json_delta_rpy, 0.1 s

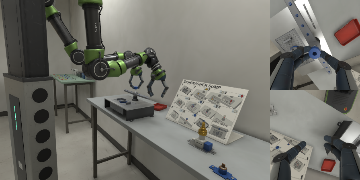R 445 -360 194, 0 0 -100, -24 97 0, 48, tips 0 -33 145, 12 32 147, -12 32 147. L 590 -85 185, 0 0 -100, 65 -76 0, 23, tips 0 21 146, 12 -19 147, -12 -19 146. Base. Camera -424 -869 413, 77 60 -19, 62 -78 4

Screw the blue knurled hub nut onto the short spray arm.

{"right": {"grip": 0.39}, "left": {"position": {"x": -0.5, "y": -0.3, "z": -1.5}, "rotation": {"roll": 0.0, "pitch": 0.4, "yaw": -0.2}, "grip": 0.06}}
